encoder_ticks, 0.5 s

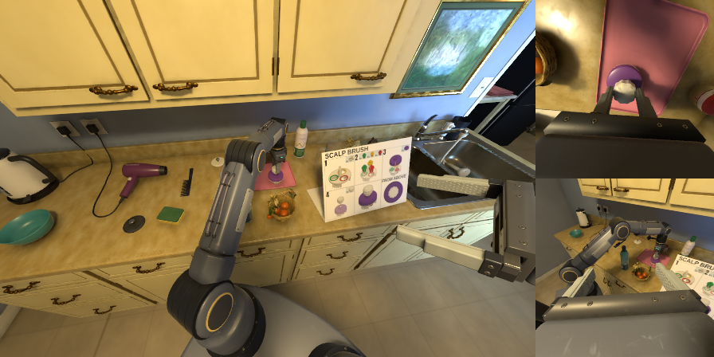R joints -36 -27 -14 108 30 66 118, 277 -98 1383, 26 89 -38, 96 -27 4, 110. L joints -3 60 -20 42 -3 77 -54, 656 279 1001, 0 0 -100, 74 67 0, 41. Torso joints 580. Base. Head 25 46. Camera 44 34 1595, 63 30 -71, 43 -90 0
1639,1736,1893,3273,2393,2803,3395,110,2016,2730,1825,2526,2013,2923,1431,41,580,0,0,2048,2337,2567

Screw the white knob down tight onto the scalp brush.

1639,1737,1893,3272,2393,2803,3395,110,2051,2724,1923,2531,1925,2920,775,1,579,0,0,2048,2337,2566
